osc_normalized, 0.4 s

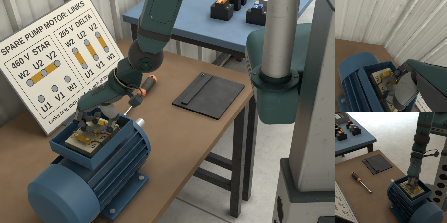R 12 559 203, -10 11 -99, 8 99 10, 1, tips 19 34 105, 18 58 108, 6 43 72. Base. Camera -720 336 868, 77 5 -64, 1 -100 -6

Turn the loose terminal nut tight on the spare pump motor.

[0.000, 0.000, 0.000, 0.000, 0.000, 0.000, 0.99, -0.068, 0.016, 0.000, 0.059, -0.024, 0.000, 0.000, 0.000, 0.000, 0.000, 0.000, 0.000]
